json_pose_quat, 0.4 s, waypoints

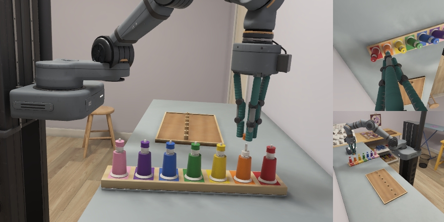R 584 -232 139, 0 -1 -100, -86 -50 0, 18. Base. Camera 431 -924 335, -5 97 -22, 100 6 5
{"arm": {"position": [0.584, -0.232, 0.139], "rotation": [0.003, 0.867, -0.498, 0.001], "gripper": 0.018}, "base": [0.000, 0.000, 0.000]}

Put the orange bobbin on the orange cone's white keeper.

{"arm": {"position": [0.584, -0.233, 0.128], "gripper": 0.013}}
